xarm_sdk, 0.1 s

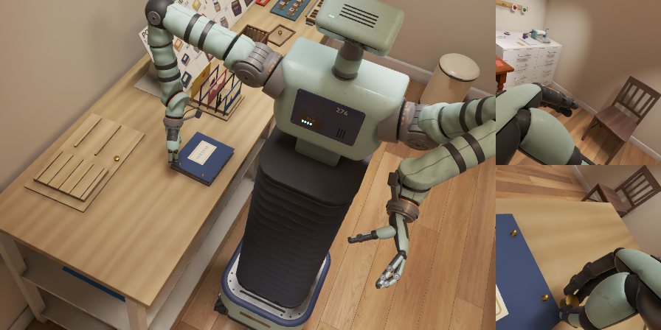R 132 -434 62, -6 -1 -100, 94 33 -6, 11, tips 13 27 105, 20 50 105, 5 51 105. L 498 206 498, 68 -58 -44, -61 -78 9, 81, tips 13 10 103, 18 -89 104, 3 -89 105. Base. Camera 1058 99 1322, -62 -18 -76, -41 90 11
right.set_servo_cartesian([132.0, -433.8, 62.1, -176.6, -0.6, 109.2])
right.set_gripper_position(117)
right.move_thumb(12.5, 26.8, 104.7)
right.move_index(20.2, 49.8, 105.3)
right.move_middle(5.1, 51.2, 105.4)
left.set_servo_cartesian([497.6, 205.6, 497.7, 168.6, -63.2, -27.9])
left.set_gripper_position(850)
left.move_thumb(12.7, 10.3, 103.3)
left.move_index(17.8, -89.0, 104.3)
left.move_middle(3.4, -89.5, 105.3)
base.move(0.0, 0.0, 0.0)

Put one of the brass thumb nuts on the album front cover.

right.set_servo_cartesian([132.7, -435.4, 57.3, -180.1, -0.5, 110.2])
right.set_gripper_position(0)
right.move_thumb(13.5, 34.8, 102.7)
right.move_index(19.9, 47.0, 105.0)
right.move_middle(4.7, 47.2, 103.2)
left.set_servo_cartesian([497.2, 205.4, 497.8, 168.6, -63.2, -27.9])
base.move(-0.1, -0.1, 0.0)
